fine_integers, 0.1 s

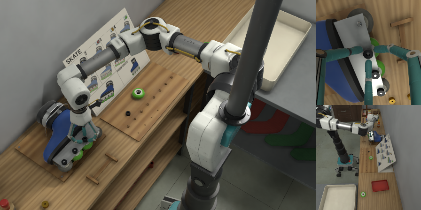R 497 88 100, 0 0 -100, -68 73 0, 27, tips 0 -20 199, 17 10 200, -17 10 200. Base. Camera -178 689 1487, 30 -52 -80, -84 -55 4
49729,8819,9959,-11505,29206,17,2679,0,-2003,19914,1740,956,19972,-1669,1008,19963,0,0,0

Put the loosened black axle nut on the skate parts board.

49791,8853,9970,-1566,31360,26,1805,0,-1603,20014,1240,756,19972,-1269,708,19963,1,1,0
